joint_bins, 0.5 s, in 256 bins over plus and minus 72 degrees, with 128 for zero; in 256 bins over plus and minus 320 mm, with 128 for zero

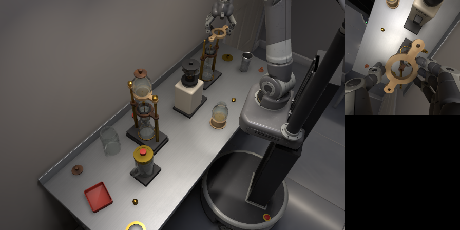R joints 27 16 -19 100 -15 77 -83, 437 -347 1173, 1 1 -100, 98 22 1, 83, tips 0 -56 176, 30 42 178, 0 50 178, -30 42 178. Torso joints 832. Base. Camera 123 1011 2064, 26 -59 -77, -91 -41 1

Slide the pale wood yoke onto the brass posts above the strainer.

128 128 128 128 128 127 128 114 128 128 128 128 128 128 128 128 128 128 128 128 128 128 128 128
